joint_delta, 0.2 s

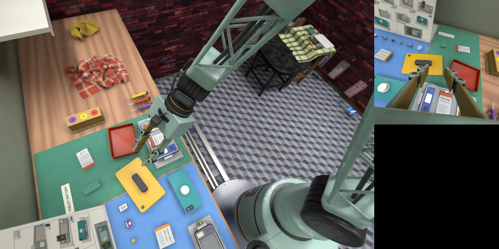R joints -27 24 136 -100 -36 -146, 452 432 103, -11 60 -79, 99 17 0, 55. Torso joints 19. Camera 221 424 750, 38 -27 -89, -44 -89 8

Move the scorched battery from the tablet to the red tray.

R549509481475493515500
